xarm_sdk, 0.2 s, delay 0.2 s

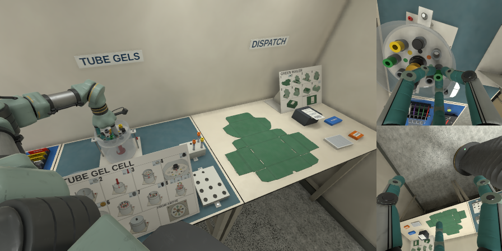R 308 -460 1346, 0 0 -100, 0 100 0, 142, tips 0 -82 147, 71 41 147, -71 41 147. L 343 634 1031, 0 0 -100, 11 -99 0, 13, tips 0 13 146, 13 -8 146, -13 -8 147. Base. Head 33 40. Camera 95 47 1550, 64 41 -65, 54 -84 0
right.set_servo_cartesian([307.9, -459.6, 1345.5, 180.0, -0.1, 180.0])
right.set_gripper_position(850)
right.move_thumb(0.0, -81.8, 146.7)
right.move_index(70.7, 40.8, 146.7)
right.move_middle(-70.7, 40.8, 146.7)
left.set_servo_cartesian([343.1, 633.9, 1031.4, -179.8, 0.0, 6.3])
left.set_gripper_position(79)
left.move_thumb(0.0, 12.9, 146.3)
left.move_index(13.1, -8.5, 146.1)
left.move_middle(-13.0, -8.0, 146.7)
base.move(0.0, 0.0, 0.0)
head.move(32.8, 40.1)

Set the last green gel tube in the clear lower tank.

right.set_servo_cartesian([308.1, -459.6, 1345.4, 179.9, -0.1, 180.0])
left.set_servo_cartesian([343.0, 633.9, 1031.3, -179.8, 0.0, 6.3])
left.set_gripper_position(126)
left.move_thumb(0.0, 16.5, 146.3)
left.move_index(16.9, -10.7, 146.0)
left.move_middle(-16.2, -10.4, 146.9)
base.move(0.1, -0.1, 0.0)
